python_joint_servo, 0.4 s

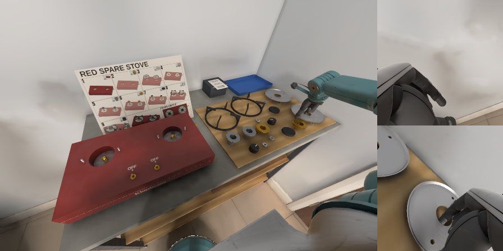R joints 109 83 -114 61 66 -64 78, 409 -764 845, 0 6 -100, 1 -100 -6, 34, tips 15 12 124, 15 80 125, 7 44 74. L joints 133 80 -110 94 77 -69 34, 543 513 1007, 0 -1 -100, -95 -31 0, 10, tips 15 -29 124, 16 -65 125, 6 -43 74. Torso joints 219. Base. Head -23 46. Camera 180 -31 1273, 64 -27 -72, -39 -92 0
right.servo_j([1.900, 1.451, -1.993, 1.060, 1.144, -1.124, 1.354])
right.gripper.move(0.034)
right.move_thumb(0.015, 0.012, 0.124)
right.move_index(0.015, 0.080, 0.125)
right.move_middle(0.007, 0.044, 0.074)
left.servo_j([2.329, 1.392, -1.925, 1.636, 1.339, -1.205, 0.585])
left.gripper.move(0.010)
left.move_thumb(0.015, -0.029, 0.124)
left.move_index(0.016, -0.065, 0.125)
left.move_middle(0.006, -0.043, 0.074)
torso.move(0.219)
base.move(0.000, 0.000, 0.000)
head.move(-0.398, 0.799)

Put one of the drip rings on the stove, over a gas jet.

right.servo_j([1.908, 1.456, -1.987, 1.068, 1.139, -1.137, 1.350])
right.gripper.move(0.016)
right.move_thumb(0.017, 0.039, 0.119)
right.move_index(0.017, 0.054, 0.120)
right.move_middle(0.007, 0.044, 0.069)
left.gripper.move(0.011)
left.move_index(0.016, -0.066, 0.125)
head.move(-0.396, 0.800)
